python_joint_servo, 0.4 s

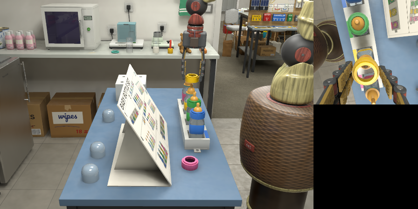R joints 33 -12 32 115 0 45 -95, 365 -214 206, 1 0 -100, 88 -47 1, 54. Torso joints 249. Base. Camera 924 867 578, -32 -86 -39, -94 35 1
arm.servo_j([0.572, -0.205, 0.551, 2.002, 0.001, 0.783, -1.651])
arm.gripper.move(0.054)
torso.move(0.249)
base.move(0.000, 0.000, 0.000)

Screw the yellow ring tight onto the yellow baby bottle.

arm.servo_j([0.575, -0.167, 0.597, 2.006, 0.002, 0.698, -1.653])
arm.gripper.move(0.042)
